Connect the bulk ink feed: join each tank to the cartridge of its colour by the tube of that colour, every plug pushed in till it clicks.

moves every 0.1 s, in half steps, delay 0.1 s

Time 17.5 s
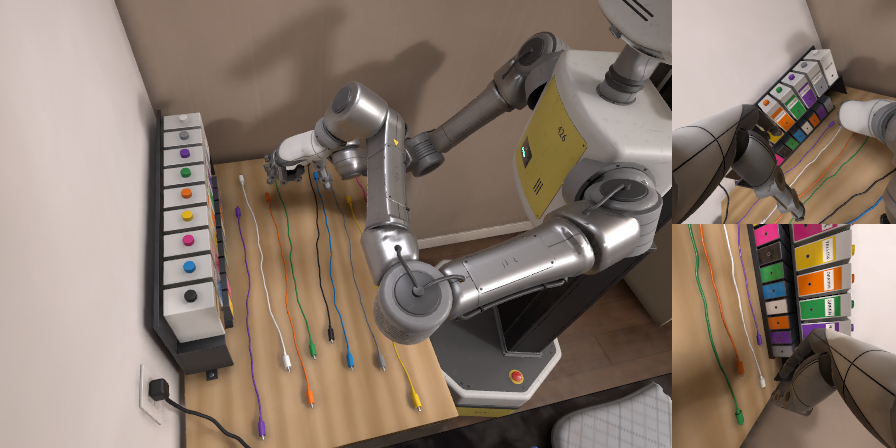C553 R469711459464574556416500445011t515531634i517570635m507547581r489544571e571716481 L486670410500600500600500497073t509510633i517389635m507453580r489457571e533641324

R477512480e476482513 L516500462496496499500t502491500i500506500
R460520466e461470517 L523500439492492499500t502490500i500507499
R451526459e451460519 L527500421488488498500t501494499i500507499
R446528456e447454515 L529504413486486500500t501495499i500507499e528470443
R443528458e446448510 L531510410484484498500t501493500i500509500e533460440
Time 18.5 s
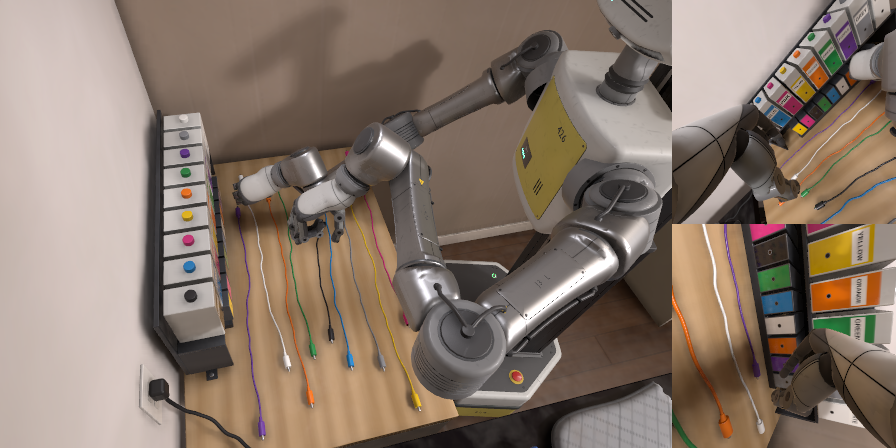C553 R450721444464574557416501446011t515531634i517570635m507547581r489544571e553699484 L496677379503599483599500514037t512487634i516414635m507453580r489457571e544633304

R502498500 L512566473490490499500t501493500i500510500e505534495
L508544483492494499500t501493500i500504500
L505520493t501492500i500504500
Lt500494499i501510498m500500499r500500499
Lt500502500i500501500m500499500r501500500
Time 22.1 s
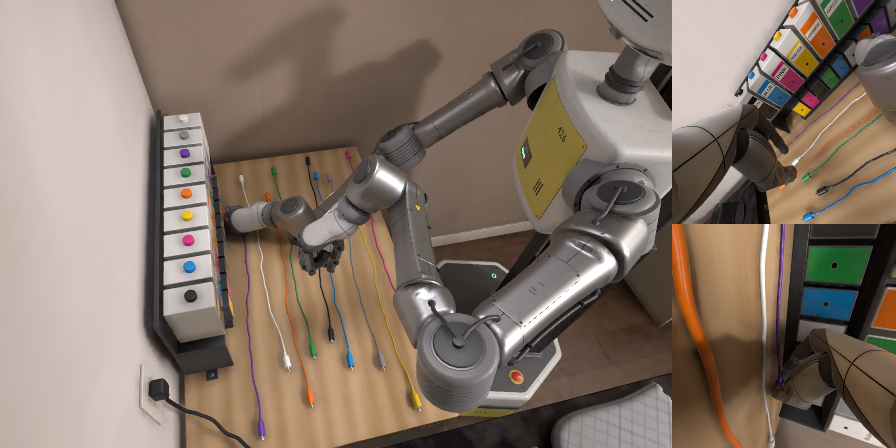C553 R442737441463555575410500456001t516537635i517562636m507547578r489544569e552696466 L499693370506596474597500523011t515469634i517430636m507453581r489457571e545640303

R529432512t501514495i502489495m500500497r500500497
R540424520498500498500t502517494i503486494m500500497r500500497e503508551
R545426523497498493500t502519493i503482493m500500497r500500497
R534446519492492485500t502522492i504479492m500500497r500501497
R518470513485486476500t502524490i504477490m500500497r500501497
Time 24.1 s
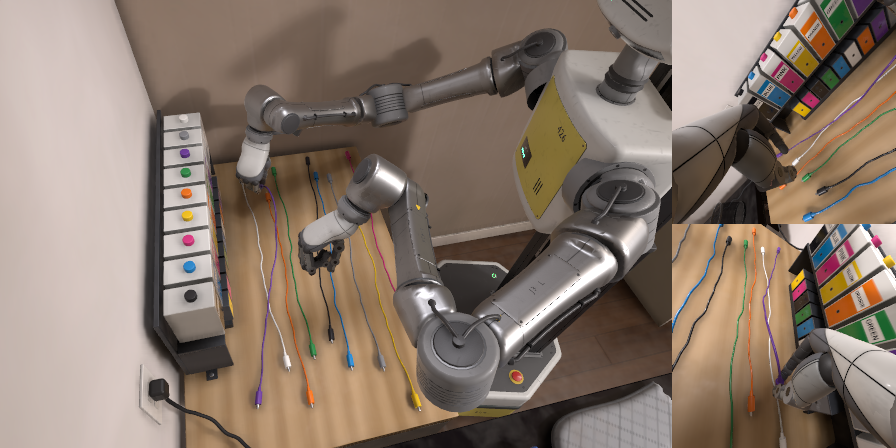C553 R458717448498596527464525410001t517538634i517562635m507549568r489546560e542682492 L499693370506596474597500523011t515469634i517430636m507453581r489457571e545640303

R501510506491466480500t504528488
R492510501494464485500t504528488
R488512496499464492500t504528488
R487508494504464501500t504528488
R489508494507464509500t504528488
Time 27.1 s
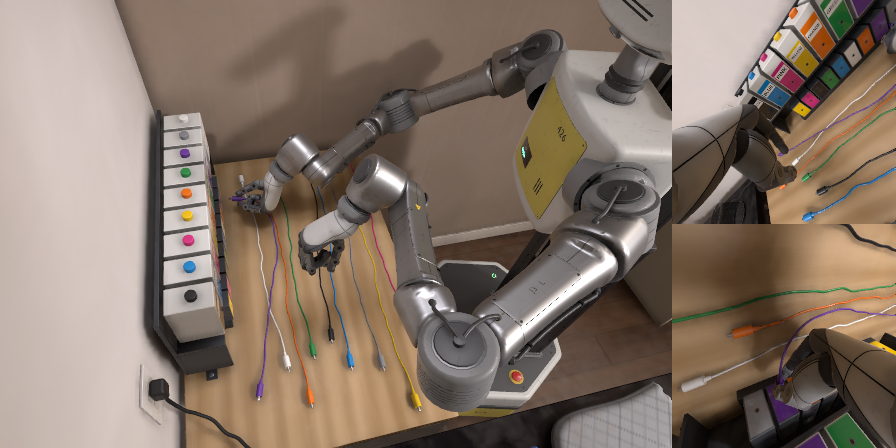C553 R443727445410537521516575436002t516538634i517563636m507549568r489547560e552693501 L499692370506596474597500523011t515469634i517430636m507453581r489457571e545640303

Rt503516495i503484494
Rt503514495i502486495
Rt503513496i502487496
hold
R498498500501496496500
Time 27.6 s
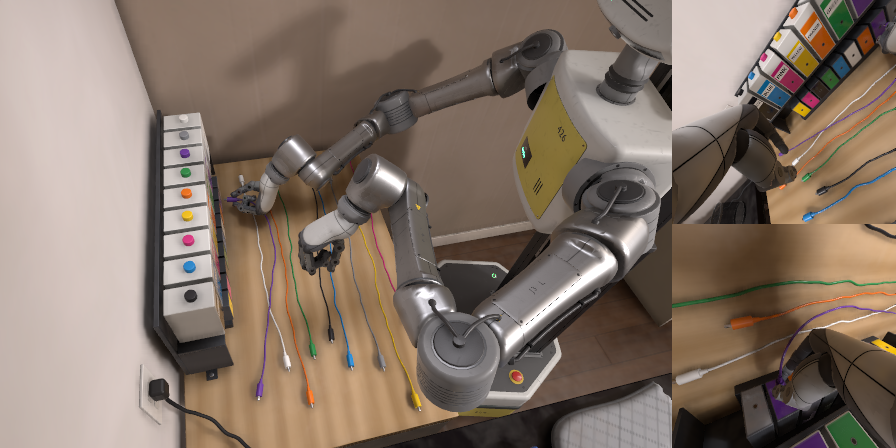C553 R441727444409536521515576437002t516538634i517563636m507549568r489547560e550692500 L499692370506596474597500523011t515469634i517430636m507453581r489457571e545640303

R496496497501492490500
R494494497501492492500t503514496i502486495
R496496497t503513496i502487495
R496496499t503513496
R496496499
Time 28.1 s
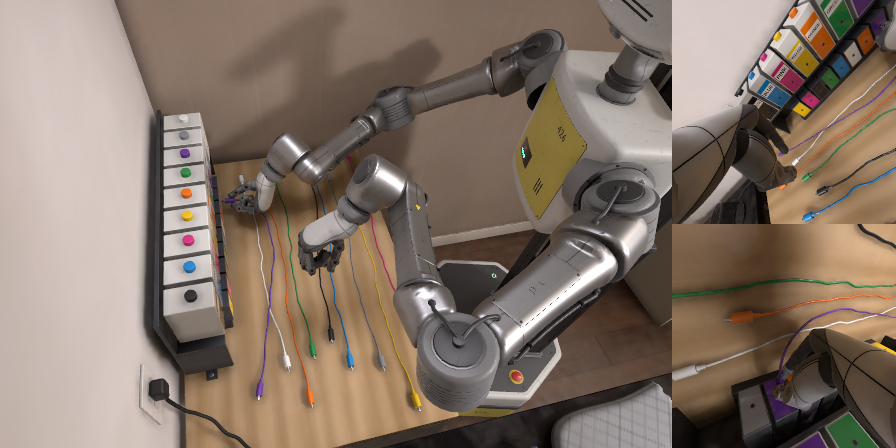C553 R440727443410540517521575438002t516538634i518563636m507549568r489547560e548689499 L499693370506596474597500523011t515469634i517430636m507453581r489457571e545640303

R498498500
hold
R500498500
Rt503513496
R498498502t503514495i501486495
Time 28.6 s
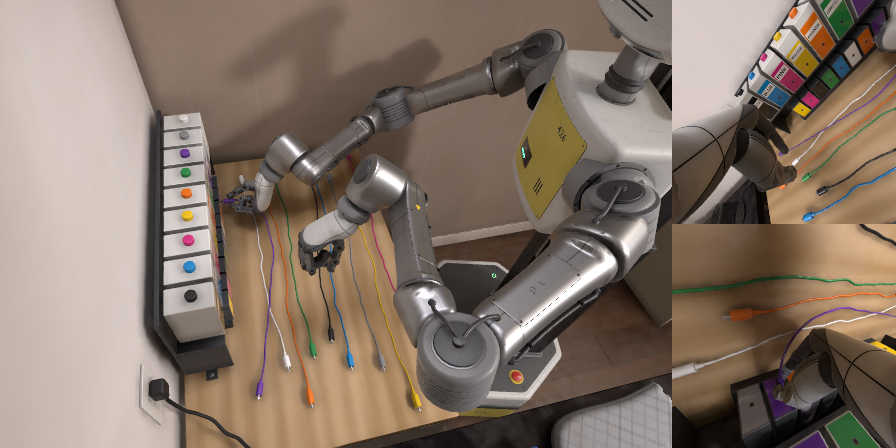C553 R439727443410540517521575438002t516538634i518563636m507549568r489547560e548689498 L499693370506596474597500523011t515469634i517430636m507453581r489457571e545640303

Rt504518494i502483494
Rt504520492i503481492
R498496500t504523491i504478491
R496496499t505525490i505475489
Rt505527488i505473487
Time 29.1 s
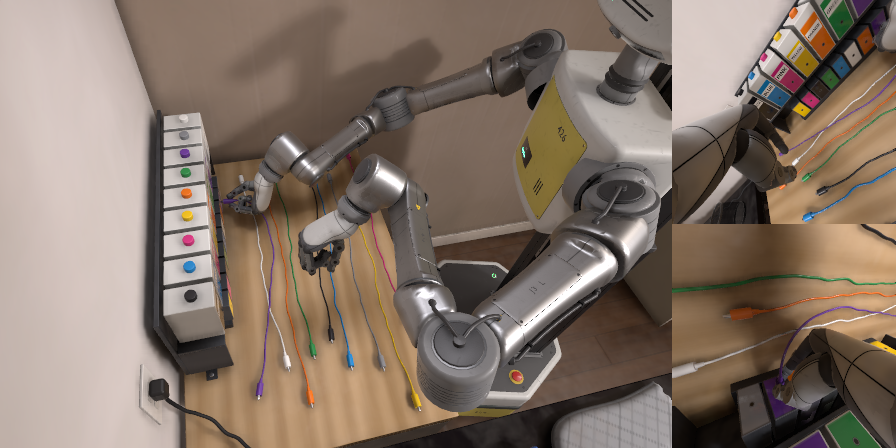C553 R439727443410540517521575438001t517539634i517563636m507549568r489547560e548688498 L499693370506596474597500523011t515469634i517430636m507453581r489457571e545640303

R494496501
R492496501
Rt505527489
hold
hold
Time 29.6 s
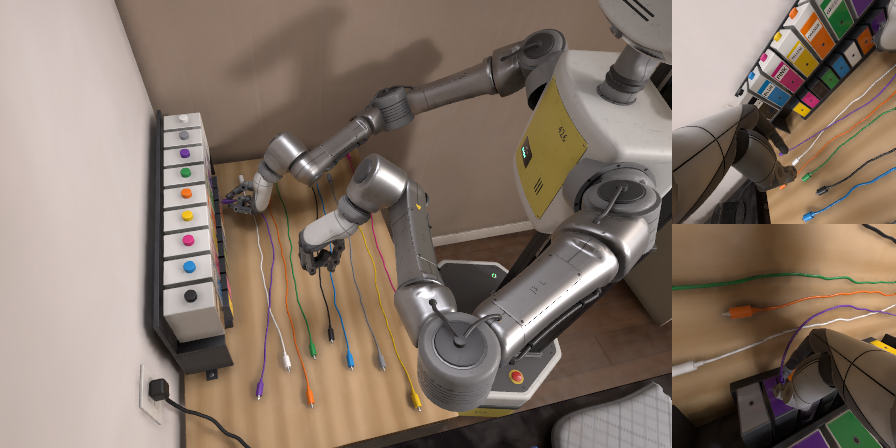C553 R438727443410540517521575438000t517539634i517563635m507549568r489547560e547688497 L500692370506596474597500523011t515469634i517430636m507453581r489457571e545640303

R490496501t505530487i506469485
R488496500t506533484i507466482
Rt506534484
R490496501t506534484
Rt506534484
Rt506533484
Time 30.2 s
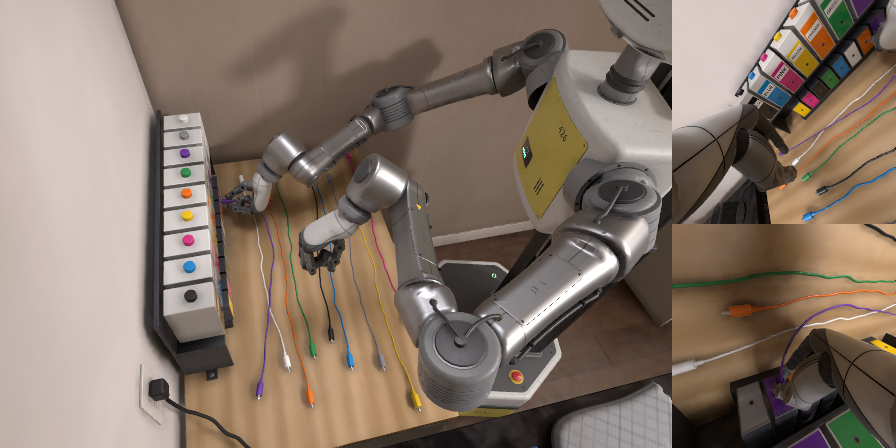C553 R438727443410540518521575438000t517540634i517563635m507549568r489547560e547687497 L500692370506596474597500523011t515469634i517430636m507453581r489457571e545640303

R492496501t504526489i505473488
R496498501t501509497i501490497
R502498502t500499500i499500500
R502498502i500501500
R502498502500500500500
Rt500500499i500500499
Rt500498500i500502500
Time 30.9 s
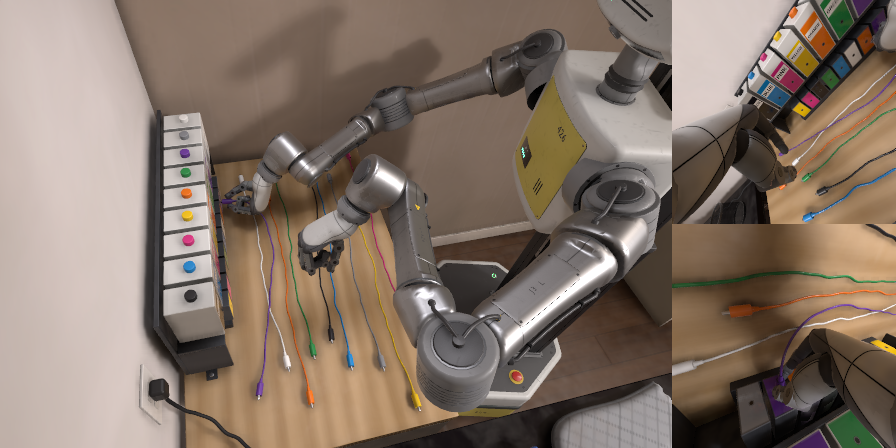C553 R438727443410540517521575438003t516537634i517565636m507549568r489547560e547688497 L499693370506596474597500523011t515469634i517430636m507453581r489457571e545640303

R510500503499502504500t499497500i499503500
R518502505499504506500
R521504505499506508500m500500502r500499502
R520502505497506508500t500499500m500501504r500497506
R514500502m500499507r500497507
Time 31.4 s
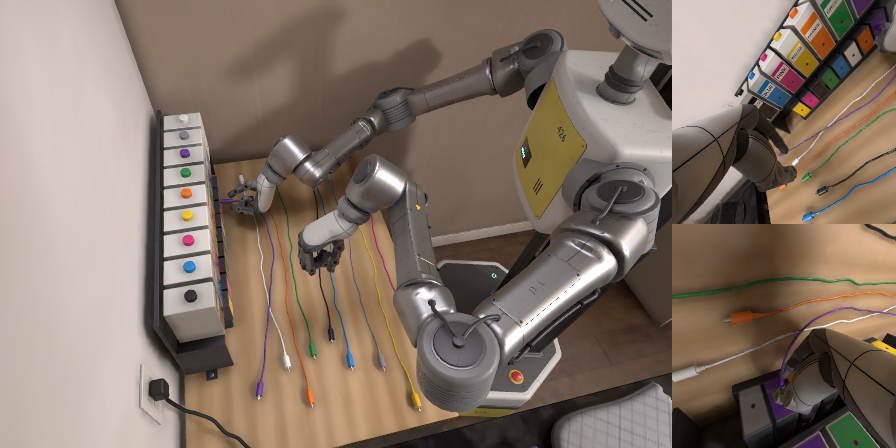C553 R440727444409537520517576437008t516534634i516568636m507549568r489547561e549691499 L499693370506596474597500523011t515469634i517430636m507453581r489457571e545640303

R508500503500502502500m500496506r500498507
Rt500499501m500499506r500499505
R502498500m499500505
Rr500500502
Rm500500502
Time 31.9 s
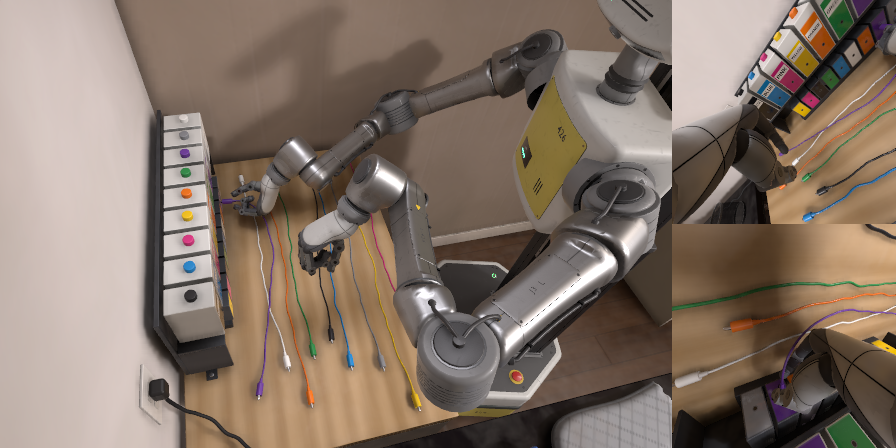C553 R442728444409535521515576436008t516533634i516569636m507547578r489543570e551693500 L499693370506596474597500523011t515469634i517430636m507453581r489457571e545640303

Rm500500501
hold
R502496500
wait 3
R502498500t501504500i501495500
Rt501506500i501494500
Rt501506500i501494500
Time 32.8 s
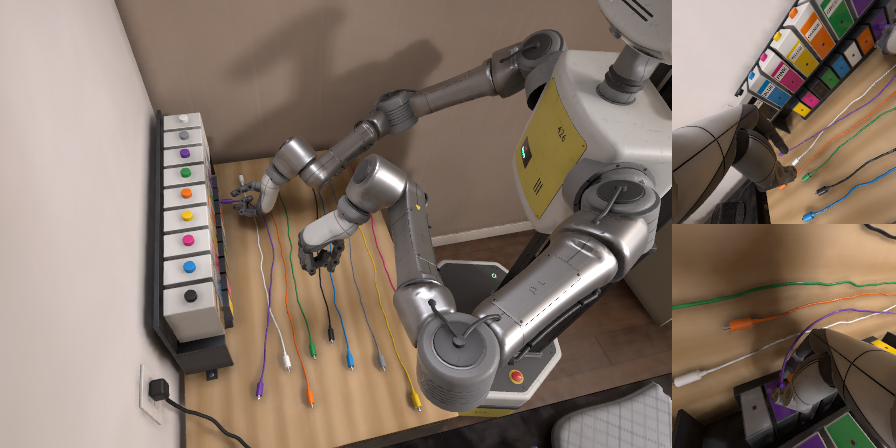C553 R442728444409535521515576436007t516534635i517567636m507547580r489543571e551692500 L499693370506596474597500523011t515469634i517430636m507453581r489457571e545640303

Rt501505500i501494500
R504496501t501505500i501494500
Rt501505500i501494500
R502498500t500503499i500496499
Rt501508497i501490497m500500499r500500499
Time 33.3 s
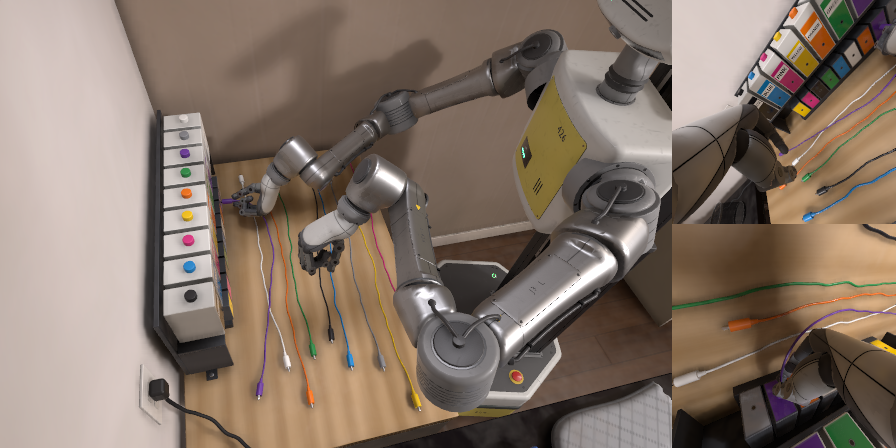C553 R442727444409535521515576436000t517541635i518560637m507547580r489543571e551692500 L499693370506596474597500523011t515469634i517430636m507453581r489457571e545640303

R498498502t502513496i502486495m500500496r500500497
R494496501t501514496i502486495
R492496501t501514496i502485495m500500497r500500497
R488496500t501514496m500500497r500500497
Rt502514496m500500497r500500497
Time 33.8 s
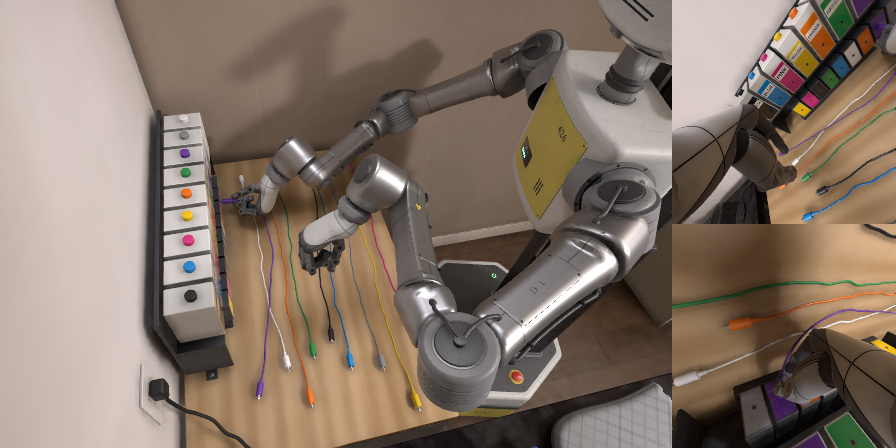C553 R442727444409535521515576436000t517542635i517559636m507547576r489543568e551692499 L500692370506596474597500523011t515469634i517430636m507453581r489457571e545640303

R490496501t502514495m500500497r500500497
Rt502514495m500500497r500501497
hold
Rt502514496m500500497r500501497
R488496500
R486496500
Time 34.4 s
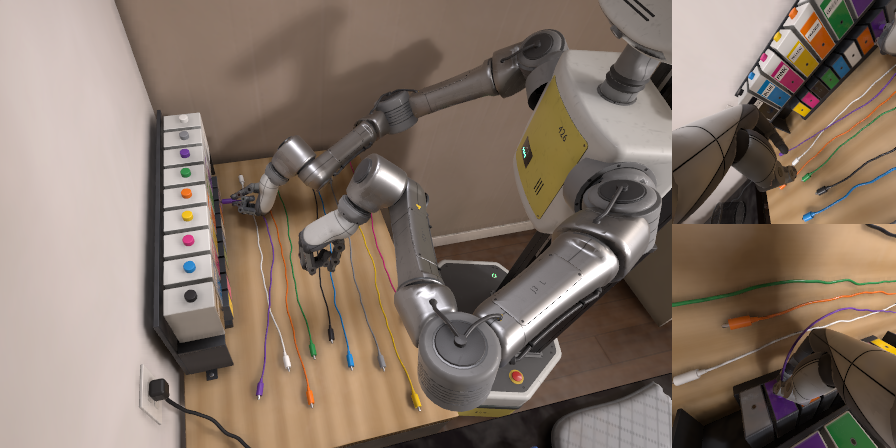C553 R441727444409536521515576436000t517542635i517559636m507547570r489545562e550692499 L500692370506596474597500523011t515469634i517430636m507453581r489457571e545640303

R482496499t502514495m500501499r500502499
R480496499
R478494499
R478494499
hold
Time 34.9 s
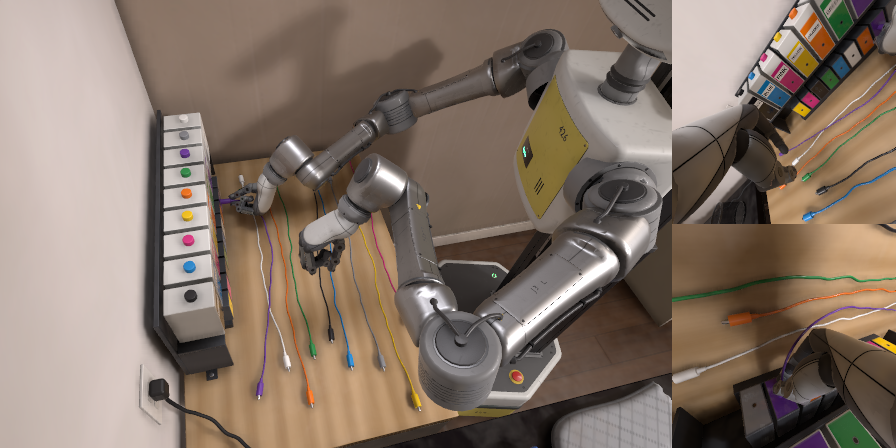C553 R440727444409536521515576436000t517542635i517559636m507548568r489547560e549691498 L500692371506596474597500523011t515469634i517430636m507453581r489457571e545640303

hold
hold
R492496497t502514496m500501499
R500498498t501508497i502490497m500500502r500499502
R502498498t499499499i500501499m500499507r500499506
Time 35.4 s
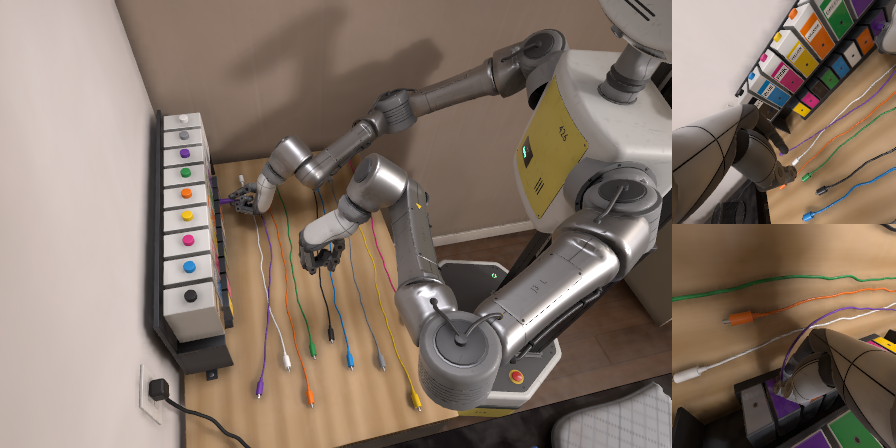C553 R440727444409536521515576436000t517542635i517558636m507548568r489547560e549691498 L500692371506596474597500523011t515469634i517430636m507453581r489457571e545640303

Rt499492499i499510499m500499508r500497510
Rt499492500m500500507
Rt499492500i499511499m500500506r500499505
R500496500t499496500i499504500
R496496499t500499500i500501500
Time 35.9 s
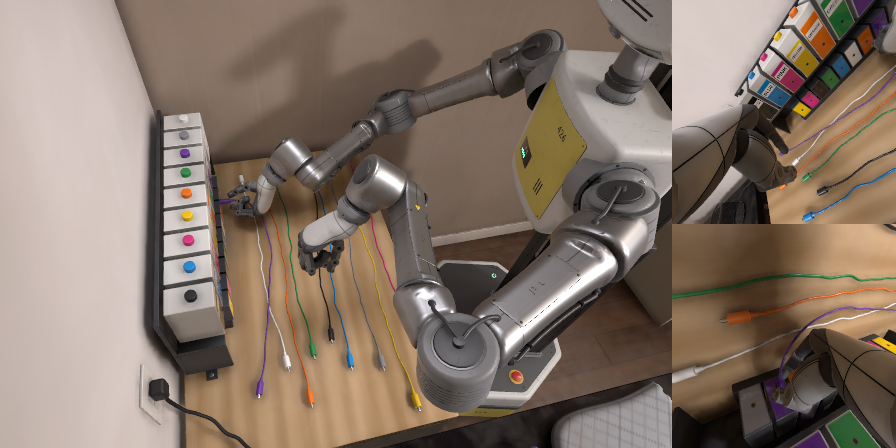C553 R439727443409535521515576436008t516533634i517568635m507547578r489543571e549691498 L499693370506596474597500523011t515469634i517430636m507453581r489457571e545640303

R494496499t500501500
R494496499i500499500
hold
hold
hold
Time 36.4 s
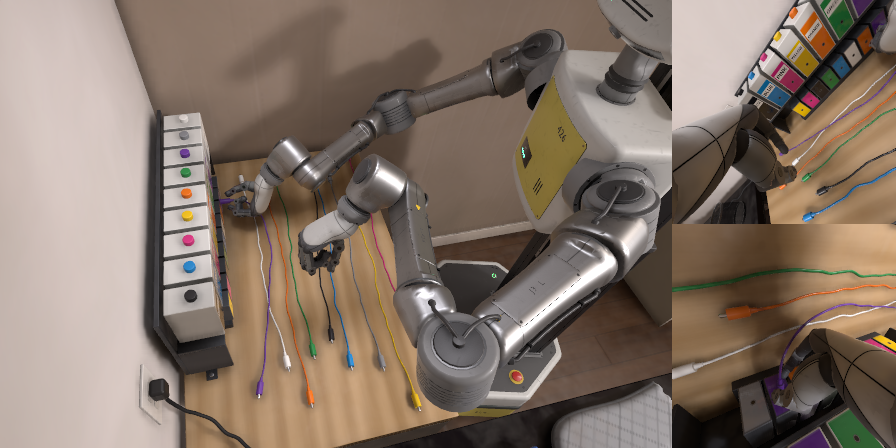C553 R438727443409535521515576436009t516533634i517569635m507547580r489544572e549690497 L499693370506596474597500523011t515469634i517430636m507453581r489457571e545640303

R502498500t501504500i500498500
R502500502t501505500i500496500
Rt501505500i500496500
Rt501504500i500496500
Rt500499500i500496500
Rt500502500i500499500
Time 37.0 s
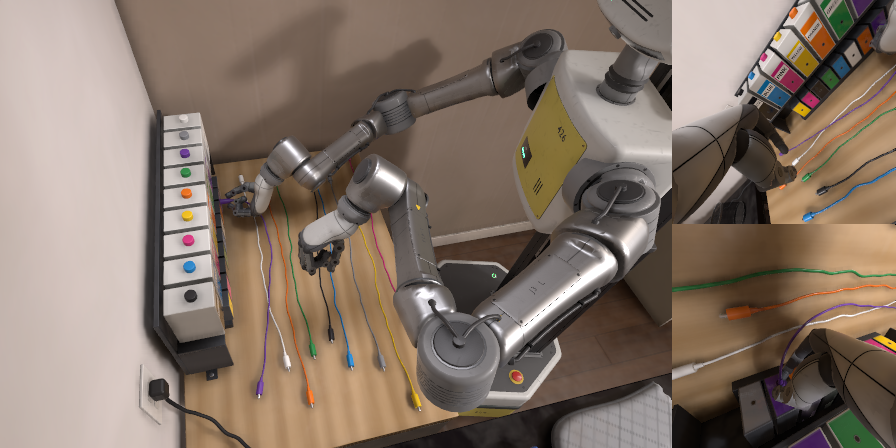C553 R438727443409535521515576436003t516537635i517565636m507547580r489544572e549690497 L499693370506596474597500523011t515469634i517430636m507453581r489457571e545640303

Rt501510497i501492497m500500498r500500498
Rt502519494i503485494m500500496r500500497
R500498500t502522491i503481492r500500497
R500498500t502521492m500500497r500500497
R498498500t502521492i503481492m500500497r500500497
Rt502521492m500500497r500500497
Rt502521492m500500497r500500497
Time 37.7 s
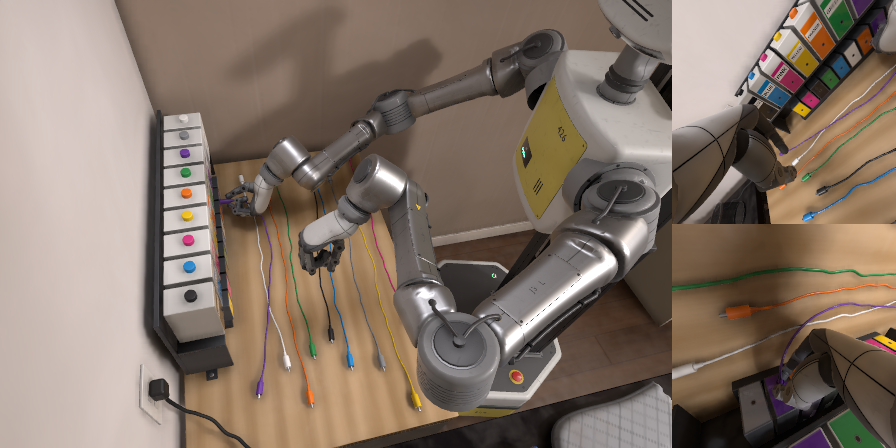C553 R438727443409535521515576436000t517539634i517563635m507548575r489544566e549690497 L499692370506596474597500523011t515469634i517430636m507453581r489457571e545640303

Rt502521492m500500497r500501497
Rt502521492m500500497r500501497
Rt502521492m500500497r500501497
Rt502521492m500500497r500501498
Rt502521492m500501497
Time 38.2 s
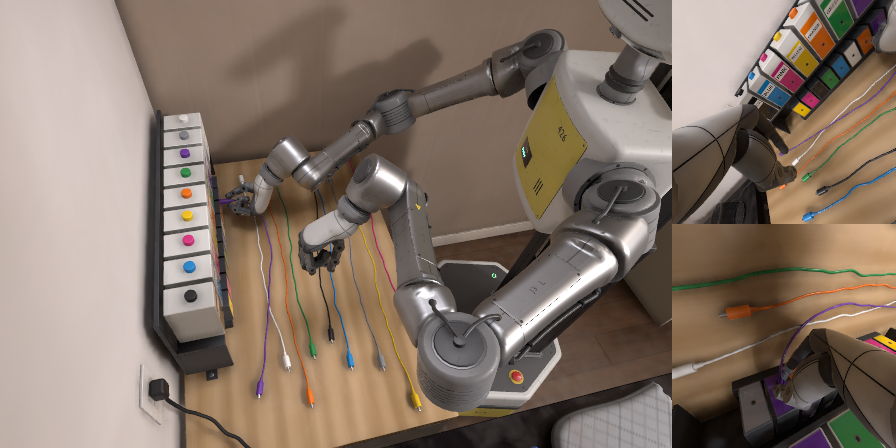C553 R438727443409535521515576436000t517539634i517563635m507548570r489545562e548690497 L499692370506596474597500523011t515469634i517430636m507453581r489457571e545640303

Rt502521492r500501499
Rt502521492
Rt502521492
Rt502521492
Rt502521492
R496496499t502521492
R492496499t502521492
R490496499t502521492
R488496498t502521492
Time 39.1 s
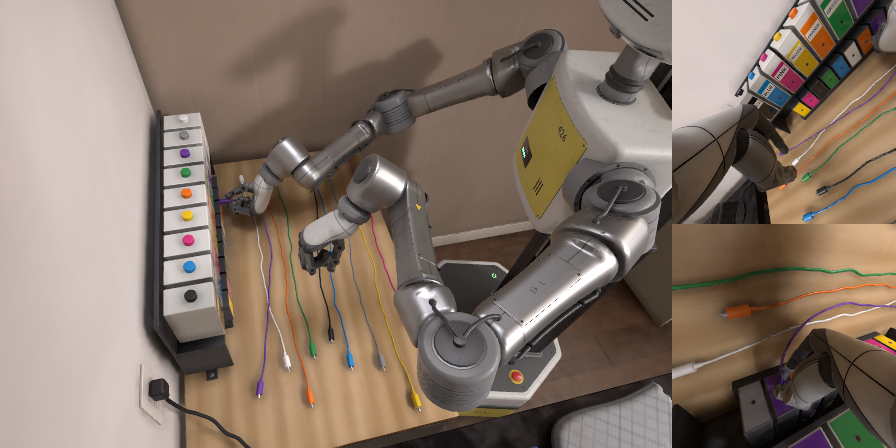C553 R438727443409536521515576436001t517539634i517563635m507549568r489546560e548690497 L500692370506596474597500523011t515469634i517430636m507453581r489457571e545640303

R486496498t502520492
R484496498t502520493
R484496498t502521493
Rt502521493
Rt502521493
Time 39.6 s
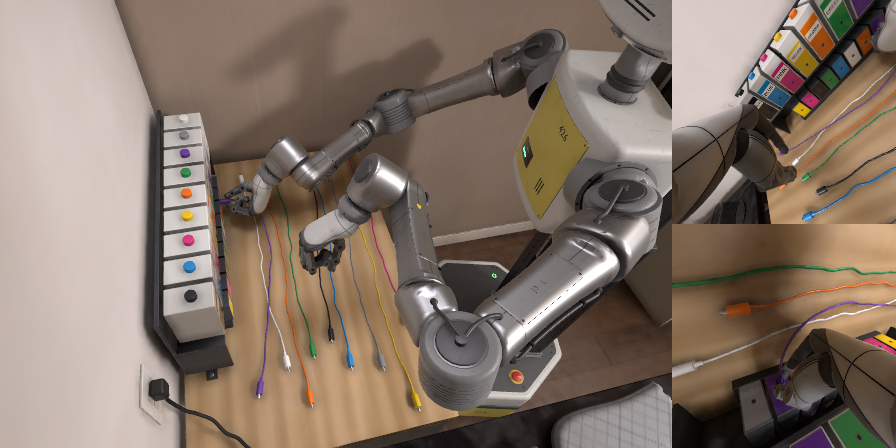C553 R437727443409536521515576436000t517539634i517563635m507549568r489546560e548689496 L500692371506596474597500523011t515469634i517430636m507453581r489457571e545640303

Rt502521492
Rt502521492
R494498499t502521492
R498498500t502521492
R504500499t502521492
R508500499t502521492 L502498500
Rt502521492
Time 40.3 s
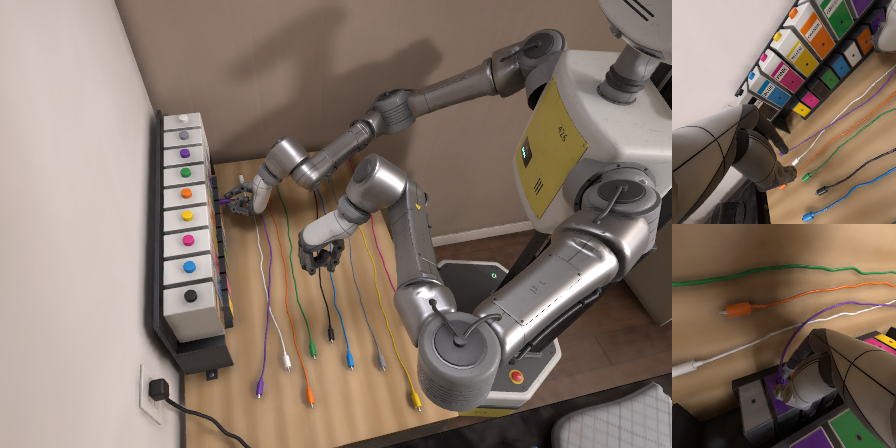C553 R437727443409535521515576436001t517539634i517562635m507549568r489546560e548690496 L499693370506596474597500523011t515469634i517430636m507453581r489457571e545640303

Rt502522492
Rt502522492
Rt502522492
Rt502517494i503486495
Rt501506499i501495499
R502500500t500499500i500501500
R502500500
R504498501t500500499
R516496498i500501500
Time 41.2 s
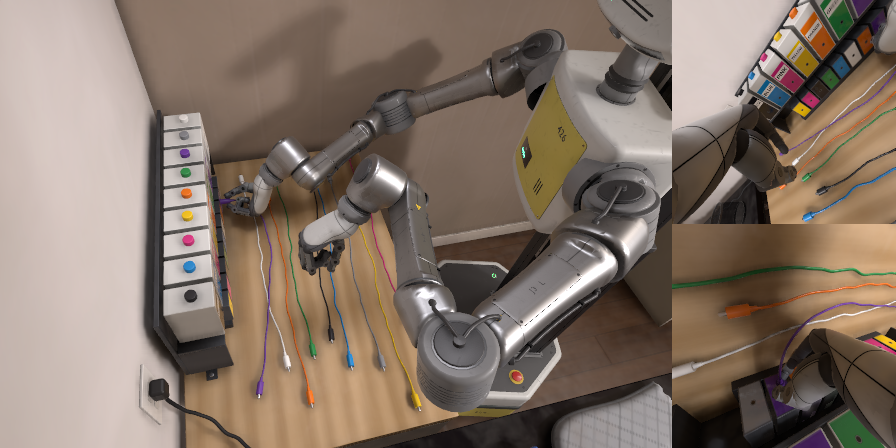C553 R437727443409535521514576436004t516536635i517564635m507549568r489546560e548690497 L499692370506596474597500523011t515469634i517430636m507453581r489457571e545640303

R529492494498502500500t500498500i500503500
R538490489492512501500t499497500i499504500
R540488490485522504500t499496500m500500502r500499502
R540490492481530505500i499502500m500501504r500498505
R535488495479532505500i500502501m500500505r500499506
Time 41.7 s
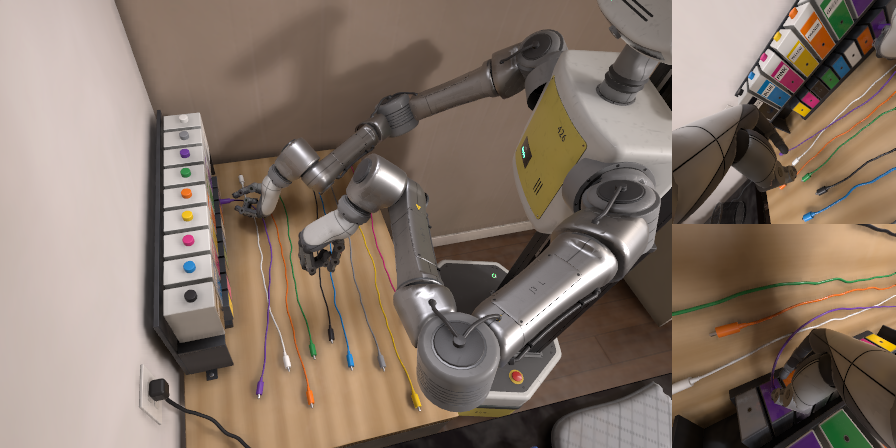C553 R444726441410536526509572431009t516533634i517568635m507549568r489546561e552694498 L499692370506596474597500523011t515469634i517430636m507453581r489457571e545640303

R530488502479532505500m500498508r500499506
R525488512481534505500r500499506
R516492518481534505500m500501504
R506492525479534507500m500500502
R500492526479532507500m500500502
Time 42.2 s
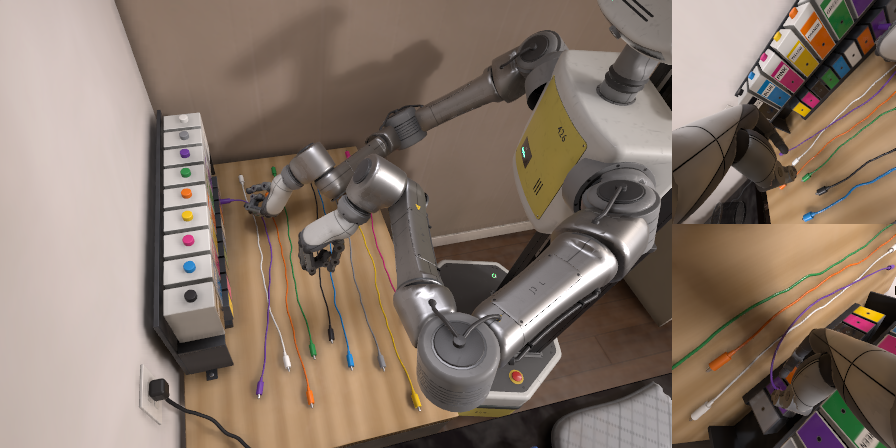C553 R451724443418538542487560421011t515531634i517570636m507547577r489544570e558703494 L499692370506596474597500523011t515469634i517430636m507453581r489457571e545640303

R496494526481532505500
R494496525481532505500m499500501
R492494527479534505500e501504482
R492494527479534505500m500500501e495496493
R492494527479532505500e493494493
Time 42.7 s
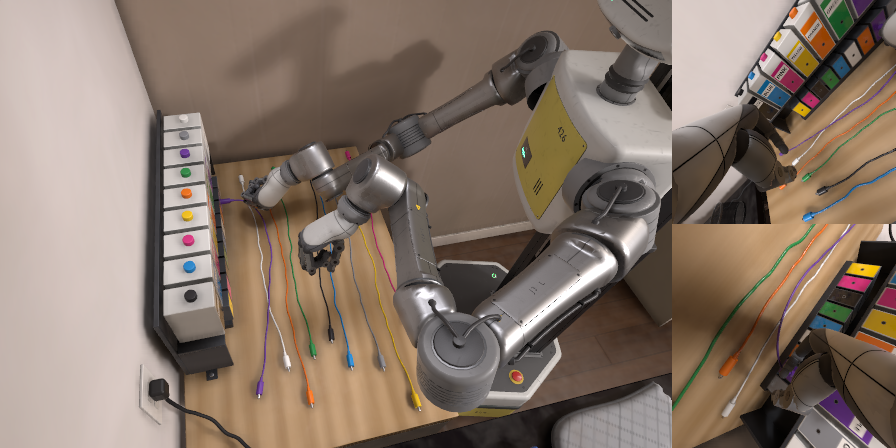C553 R450723450432545558459542419011t515531634i517570636m506547580r489543571e561706490 L499693370506596474597500523011t515469634i517430636m507453581r489457571e545640303

R490494527481532507500e490492497
R490494525481532507500e488488498
R488494527479532505500e486488496
R490494527479532505500e486486496
R490494529479532505500e484484498
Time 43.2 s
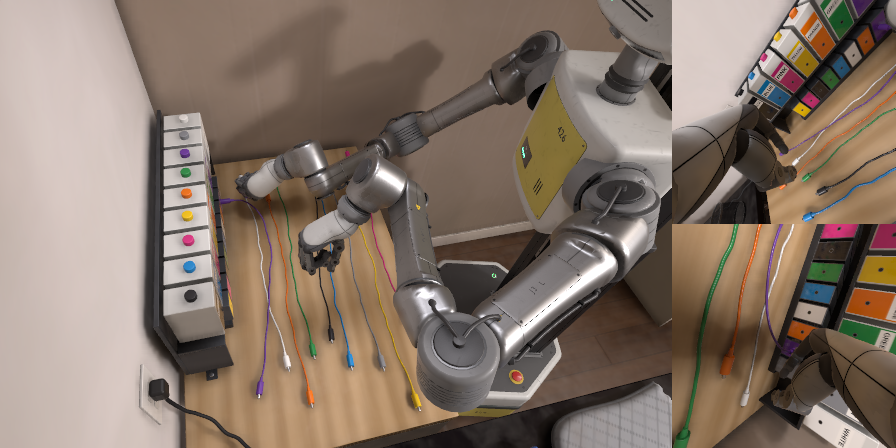C553 R448722457448554566435526428011t515531634i517570636m507547580r489543571e559704489 L499692370506596474597500523011t515469634i517430636m507453581r489457571e545640303

R488492531479532505500e485486494
R488494531479532505500e488490488
R490494531479532505500e485486492
R487492533481532505500e482478499
R487492536481532507500e482480497
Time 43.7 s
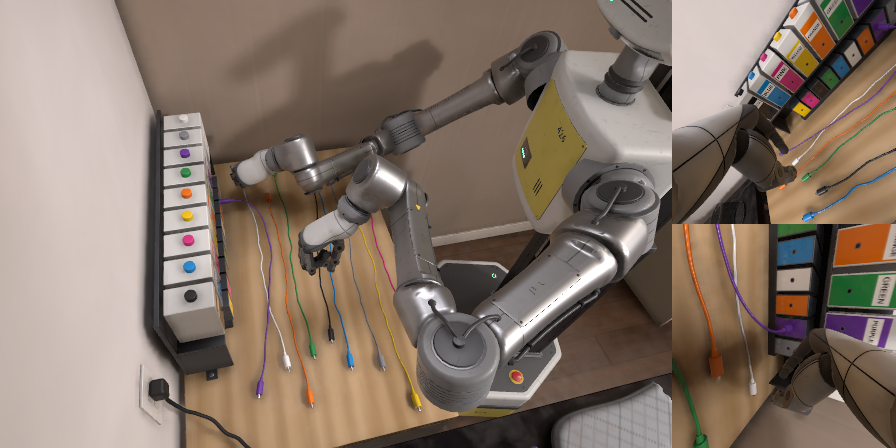C553 R445722465465565568416511447011t515531634i517570636m507547580r489543571e556702488 L499692370506596474597500523011t515469634i517430636m507453581r489457571e545640303

R486494538479532507500e485484492
R489494537479530505500
R493494523488520502500
R499496510
R502498502
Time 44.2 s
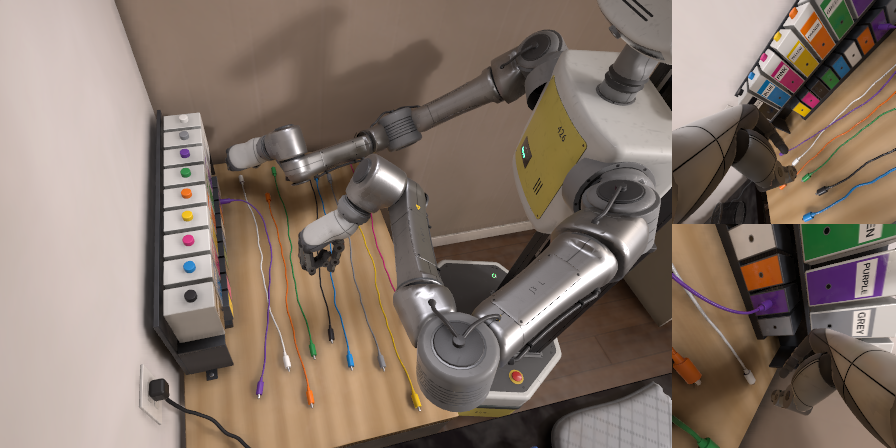C553 R442721473479575563405500469011t515531634i517570636m507547580r489543571e553698487 L499692370506596474597500523011t515469634i517430636m507453581r489457571e545640303

hold
R502504500502500502500
R498526500514500504500
R494552497527502508500
R493566495535502511500
